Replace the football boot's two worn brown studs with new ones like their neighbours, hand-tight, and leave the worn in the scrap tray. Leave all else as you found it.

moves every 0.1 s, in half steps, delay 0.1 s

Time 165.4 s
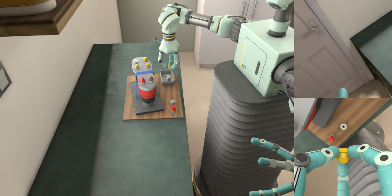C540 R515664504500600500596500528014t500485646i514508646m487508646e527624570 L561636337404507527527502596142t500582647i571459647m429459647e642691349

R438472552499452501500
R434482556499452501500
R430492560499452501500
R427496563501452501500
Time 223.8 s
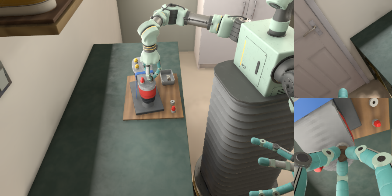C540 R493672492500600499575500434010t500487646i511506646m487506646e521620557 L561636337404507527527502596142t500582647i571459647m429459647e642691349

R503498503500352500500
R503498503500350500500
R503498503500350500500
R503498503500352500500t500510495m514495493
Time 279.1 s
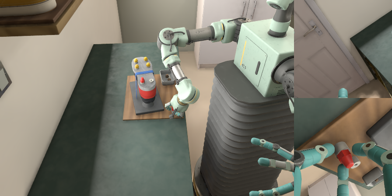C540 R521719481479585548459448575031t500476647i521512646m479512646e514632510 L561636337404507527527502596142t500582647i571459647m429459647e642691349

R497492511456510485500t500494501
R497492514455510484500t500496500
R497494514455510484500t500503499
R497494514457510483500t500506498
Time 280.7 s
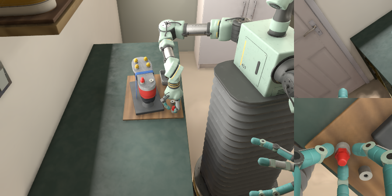C540 R520719483500600500467500594031t500477647i521512646m479512646e518640551 L561636337404507527527502596142t500582647i571459647m429459647e642691349

Rt500504500i497498500m503498500
Rt500505500i496498500m504498500
Rt500505500m504498500
Rt500505500i496498500m504498500
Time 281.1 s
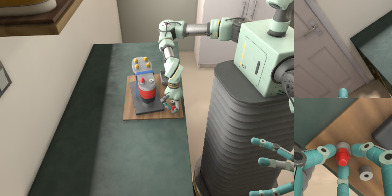C540 R520719483500600500467500594025t500480647i518510646m482511647e518640551 L561636337404507527527502596142t500582647i571459647m429459647e642691349

Rt500505500i496498500m504497500
Rt500505500i496498500m504497500
Rt500505500i496498500m504497500
Rt500503498i497498498m504498498
Rt500507496i492495495m509495495
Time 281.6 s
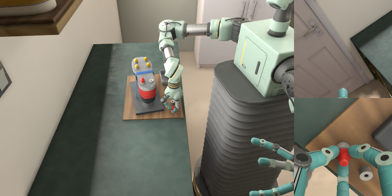C540 R520719483500600500467500594017t500485647i515509647m485509647e518640551 L561636337404507527527502596142t500582647i571459647m429459647e642691349

Rt500511494i487492492m514492491
Rt500511494i486492492
hold
Ri487493493
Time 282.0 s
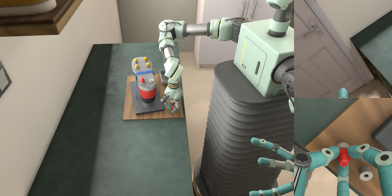C540 R520719483500600500467500594014t500486646i514508646m487508646e518640551 L561636337404507527527502596142t500582647i571459647m429459647e642691349

hold
Rt500510495
hold
R503496503
R503492503
R500490503
R500490503
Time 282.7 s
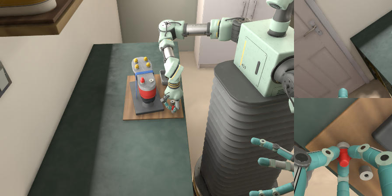C540 R520719483500600500467500594014t500486646i514508646m487508646e518640551 L561636337404507527527502596142t500582647i571459647m429459647e642691349

hold
hold
hold
R501484501
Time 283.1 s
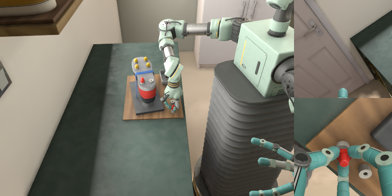C540 R520718483500600500467500594014t500486646i514508646m487508646e518639551 L561636337404507527527502596142t500582647i571459647m429459647e642691349

R501466501
R501438501
R503416503
R503392503
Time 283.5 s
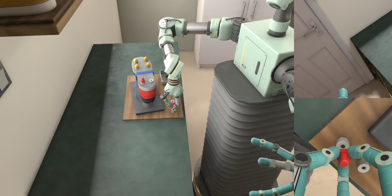C540 R520712483500600500467500594014t500486646i514508646m487508646e518637551 L561636337404507527527502596142t500582647i571459647m429459647e642691349

R503374503
R503362503e507422507
R501358501e510418507
R499356504
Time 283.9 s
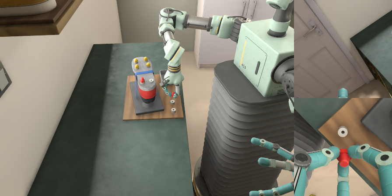C540 R520692483500600500467500594014t500486646i514508646m487508646e519625553 L561636337404507527527502596142t500582647i571459647m429459647e642691349

R493356504
R479360510
R459370516
R428398528500498500500
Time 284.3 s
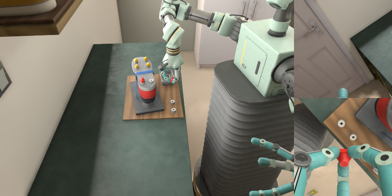C540 R518669484500600500467500594014t500486646i514508646m487508646e521611554 L561636337404507527527502596142t500582647i571459647m429459647e642691349

R401430535
R387468541500496500500
R387496541
R411524533
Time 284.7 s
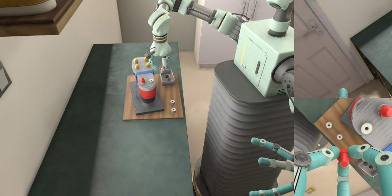C540 R503659489501600500466500594014t500486646i514508646m487508646e525603556 L561636337404507527527502596142t500582647i571459647m429459647e642691349

R438540523
R469536514
hold
hold
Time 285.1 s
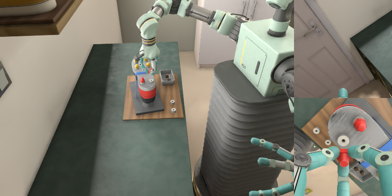C540 R492664492501600500465500594014t500486646i514508646m487508646e524605556 L561636337404507527527502596142t500582647i571459647m429459647e642691349

hold
Ri486493493m512491493
hold
R503508500
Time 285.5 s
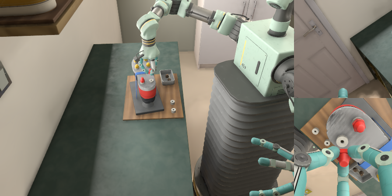C540 R492665492500600500465500594014t500486646i514508646m486508646e524606556 L562636337404507527527502596142t500582647i571459647m429459647e642691349

R504522499
R504536499500498500500
R504542499
R504538501
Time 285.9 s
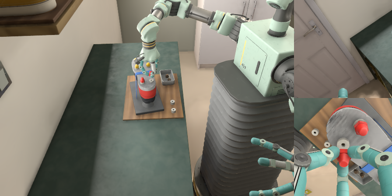C540 R492668492500600500465500594014t500486646i513508646m486508646e523608556 L561636337404507527527502596142t500582647i571459647m429459647e642691349

R503528503
R503518503
R501512501
R503508503
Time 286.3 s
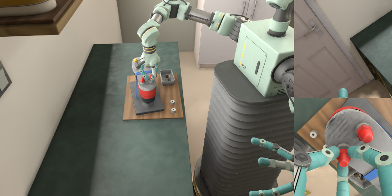C540 R493673492500600500464500593014t500486646i513508646m486508646e522611556 L561636337404507527527502596142t500582647i571459647m429459647e642691349

hold
R503500503
Ri487492493m513493493
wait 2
R501500504500516500500
R501500504500536500500
R501500504500574500500
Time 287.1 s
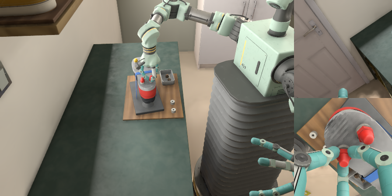C540 R493674492500600500466500594014t500486646i514508646m486508646e522612556 L561636337404507527527502596142t500582647i571459647m429459647e642691349

R501500504499610501500
R501500504499636501500
R501500504500648500500
R501500504500650500500
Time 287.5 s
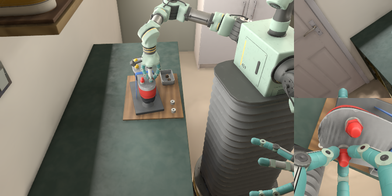C540 R492674492500600500515500599014t500486646i514508646m487508646e522614556 L561636337404507527527502596142t500582647i571459647m429459647e642691349

R503500503500650500500
R503500503500650500500
R503500503499652499500
R503498503499652499500
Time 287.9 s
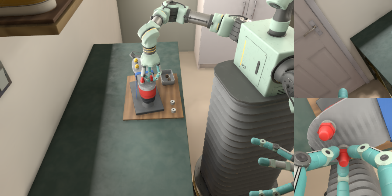C540 R492674492500600500583500555014t500486646i514507646m487508646e521617557 L561636337404507527527502596142t500582647i571459647m429459647e642691349

R503498503500652500500e494536497
R504496501500650500500
R504496501500650500500
R504494501500650500500
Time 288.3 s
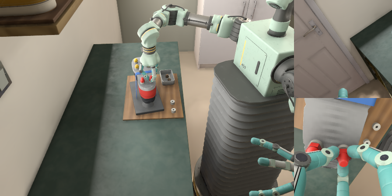C540 R492674492500600500597500475014t500486646i514507646m487508646e520622557 L561636337404507527527502596142t500582647i571459647m429459647e642691349

R504494501500650500500
R503494500500650500500
R503492500500644500500
R503492500499604501500
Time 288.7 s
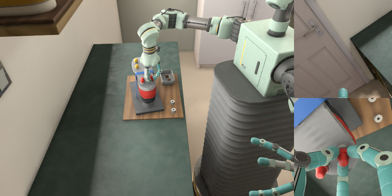C540 R492674492500600500555500417014t500485646i514507646m486508646e520627556 L561636337404507527527502596142t500582647i571459647m429459647e642691349

R503492500499560501500
hold
hold
hold
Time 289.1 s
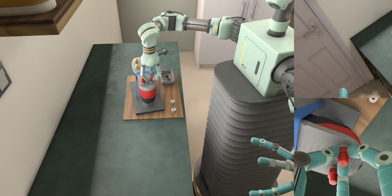C540 R492674492500600500502500400014t500485646i514507646m486508646e520630556 L561636337404507527527502596142t500582647i571459647m429459647e642691349

hold
R501494501t500506498i493497497m506496497
Rt500501500i499500500m501500500
Rt500499500i501501500m499501500
R501492501t500498500i502501500m498502500
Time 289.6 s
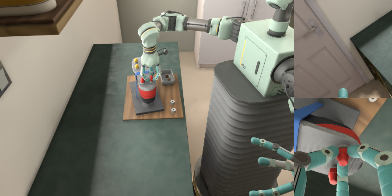C540 R492674492500600500501500400017t500484647i515508647m485508647e520630556 L561636337404507527527502596142t500582647i571459647m429459647e642691349

R501488501t500498499i502501499
R501484501
Rm499500500
Rt500499500
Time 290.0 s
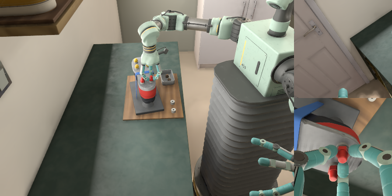C540 R492672492500600500501500400021t500482646i516509646m484510646e520629555 L561636337404507527527502596142t500582647i571459647m429459647e642691349

R503496503i500501501
Rt500499500
Rt500499500i500501501m499501500
hold
Rt500502499i497498499m503499499
R501498504500498500500t500506498i493496497m508495497
R501498504500492500500t500502500i497498499m503498499
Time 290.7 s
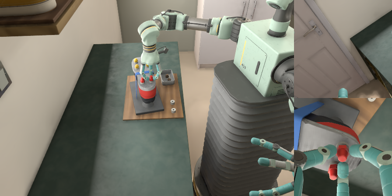C540 R492672492500600500501500400021t500481646i516509646m484509646e520628555 L561636337404507527527502596142t500582647i571459647m429459647e642691349

R501498504500484500500t500505498i493496497m506496497
R501498501500458500500t500497502i503502502m496502502
R501498501500420500500t500497501i504502502m496503502
R501498501500384500500t500496502i505503502m495503503
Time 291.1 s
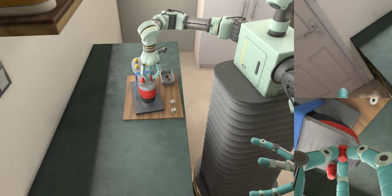C540 R492672492500600500515500401015t500484646i513508646m487507645e520628555 L561636337404507527527502596142t500582647i571459647m429459647e642691349

R503498503500364500500i503501501m498501501
R503496503500356500500t500500501i501500500
R503496503500354500500t500501500
R503498503500354500500
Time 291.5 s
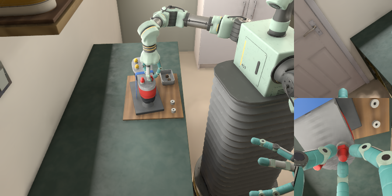C540 R493672492500600500577500437022t500481647i516509647m483509647e520623556 L561636337404507527527502596142t500582647i571459647m429459647e642691349

R503498503500354500500m501500500
R501498504500354500500
R501498504500352500500
R500496503500352500500
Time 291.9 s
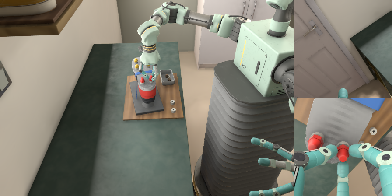C540 R493672492500600500599500513021t500482647i516509647m484509647e521618556 L561636337404507527527502596142t500582647i571459647m429459647e642691349

R501498501500352500500
R501496501500354500500e501484496
R503498503500354500500
R503498503500352500500
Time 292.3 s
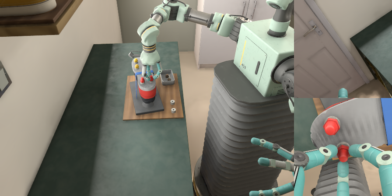C540 R492672492500600500558500581020t500482647i516509647m484509647e522614556 L561636337404507527527502596142t500582647i571459647m429459647e642691349

R503498503500352500500
R503498503500352500500
R501496501500354500500
R501498501500354500500
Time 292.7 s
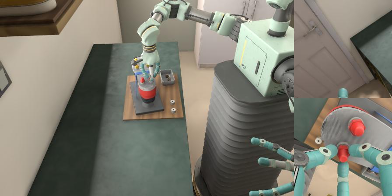C540 R493672492500600500480500598020t500482647i516509647m484509647e522611556 L561636337404507527527502596142t500582647i571459647m429459647e642691349

R501498504500352500500
R501498504500352500500
R503498503499352499500
R503498503500354500500
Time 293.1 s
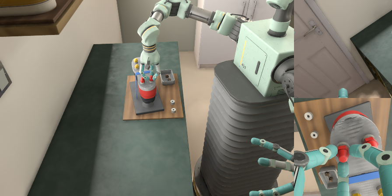C540 R492672492500600500415500552020t500482647i516509647m484509647e523608556 L561636337404507527527502596142t500582647i571459647m429459647e642691349

R501498501500354500500
R501498501500378500500
R501496501500420500500
hold
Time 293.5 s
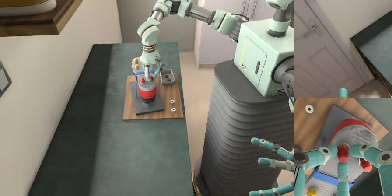C540 R492672492500600500402500480020t500482647i516509647m484509647e524605555 L561636337404507527527502596142t500582647i571459647m429459647e642691349

hold
hold
hold
Rt500505500i496498500m504497500
R503498503500502500500t500506500i495498500m505497500
